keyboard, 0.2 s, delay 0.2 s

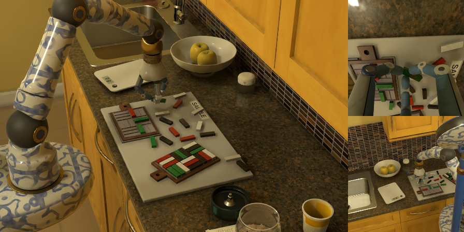R -72 1008 1658, 1 100 0, 98 -1 -22, 15, tips 0 -15 132, 14 7 133, -14 7 133. Base. Camera 1056, 0 54 84, 100 1 0

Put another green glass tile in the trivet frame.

> a32 s12 q8 x4
